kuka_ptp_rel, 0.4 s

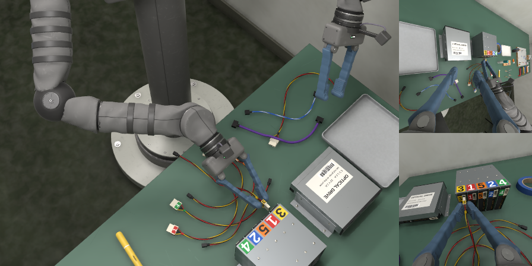R joints 59 20 -84 91 16 -55 85, 676 75 88, 80 42 -43, 47 -88 0, 6. L joints 81 79 -76 127 -119 67 -128, 522 292 248, 55 -33 -77, 19 -85 50, 42. Camera 1142 -184 1456, -45 11 -89, 28 96 -2

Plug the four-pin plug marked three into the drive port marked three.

R: PTP_REL {A1 0.22, A2 -0.59, A3 0.05, A4 -1.33, A5 0.50, A6 1.04, A7 -0.29}
R: GRIP(0.0)
